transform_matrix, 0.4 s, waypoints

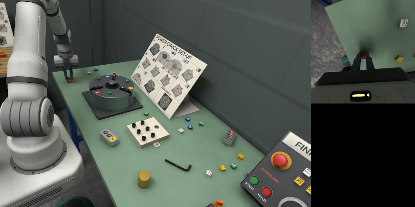R 316 469 891, 1 0 -100, 96 -27 1, 14. Base. Camera 29 -556 1474, 55 60 -58, 79 -61 12
matrix: 0.271 0.962 0.008 0.316 0.962 -0.271 0.003 0.469 0.005 0.007 -1.000 0.891; gripper: 0.014
base: 0.000 0.000 0.000

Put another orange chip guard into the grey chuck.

matrix: 0.076 0.997 0.007 0.316 0.997 -0.076 0.004 0.446 0.005 0.007 -1.000 0.932; gripper: 0.000
